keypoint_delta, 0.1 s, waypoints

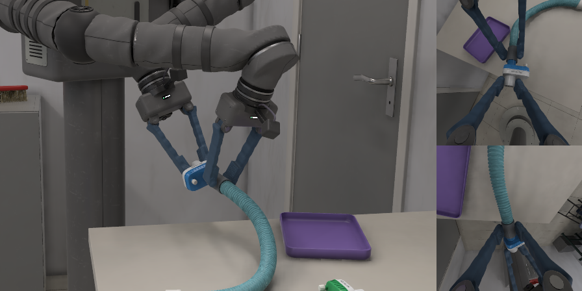R 13 331 1253, -30 92 25, -82 -11 -56, 27. L -36 328 1323, 47 82 -32, -83 29 -47, 24. Camera 1240, 1 21 98, 100 -2 0

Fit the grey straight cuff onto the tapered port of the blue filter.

R501499510469496480514501510 L506500492520493511481507489
